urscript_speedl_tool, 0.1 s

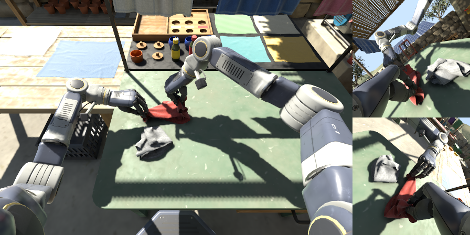R 9 522 439, 15 99 0, -99 15 0, 0, tips 16 39 125, 21 52 126, 2 48 125, -13 47 122, -27 49 109. L -130 551 402, 53 85 -1, -85 53 -1, 0, tips 12 -41 124, 22 -48 125, 9 -53 127, -13 -47 122, -27 -49 110. Base. Head 0 55. Camera 1402, 0 82 57, 100 0 0

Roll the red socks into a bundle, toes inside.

speedl(in_tool([0.011, 0.049, 0.023, 0.16, 0.07, 0.17]), a=5) # right
rq_move(255) # right
set_thumb([0.000, 0.000, 0.000]) # right
set_index([0.000, 0.000, 0.000]) # right
set_middle([0.000, 0.000, 0.000]) # right
set_ring([0.000, 0.000, 0.000]) # right
set_little([0.000, 0.000, 0.000]) # right
speedl(in_tool([-0.003, 0.009, 0.005, 0.00, 0.00, 0.00]), a=5) # left
rq_move(255) # left
set_thumb([0.000, 0.000, 0.000]) # left
set_index([0.000, 0.000, 0.000]) # left
set_middle([0.000, 0.000, 0.000]) # left
set_ring([0.000, 0.000, 0.000]) # left
set_little([0.000, 0.000, 0.000]) # left
set_base([0.000, 0.000, 0.00])
set_head([0.00, 0.00])
